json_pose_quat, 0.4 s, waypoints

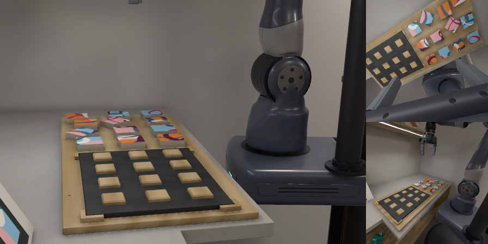R 392 66 330, 0 0 -100, 0 -100 0, 110. Camera 323 1143 338, -3 -97 -25, -100 3 2
{"arm": {"position": [0.392, 0.066, 0.330], "rotation": [0.000, 1.000, 0.000, 0.000], "gripper": 0.110}}

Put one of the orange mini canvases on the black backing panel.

{"arm": {"position": [0.403, 0.055, 0.331], "rotation": [0.001, 0.998, 0.057, -0.001], "gripper": 0.069}}
